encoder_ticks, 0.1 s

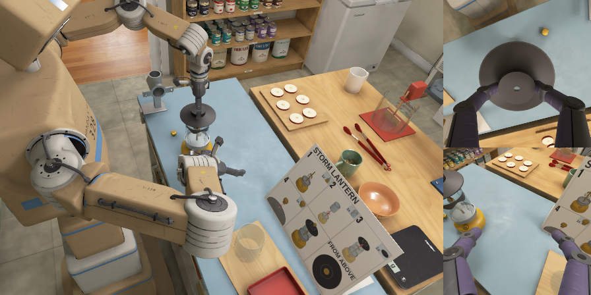R joints 99 49 -123 129 -20 -42 -156, 451 -171 258, 66 38 -64, 50 -87 0, 112, tips 0 -65 146, 0 64 146. L joints 105 -5 -120 58 -71 29 44, 472 99 248, 0 0 -100, 35 94 0, 48, tips 0 32 146, 0 -32 146. Torso joints 694. Base. Camera 100 -731 1059, 34 58 -74, 90 -43 8
3178,2600,649,3511,1820,1575,273,112,0,-65,146,0,64,146,3246,1990,684,2706,1244,2377,2544,48,0,32,146,0,-32,146,694,0,0,2048

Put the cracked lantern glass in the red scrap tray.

3161,2552,661,3496,1819,1564,285,112,0,-65,146,0,64,146,3288,2013,695,2726,1215,2402,2527,33,0,7,138,0,3,133,694,0,0,2048
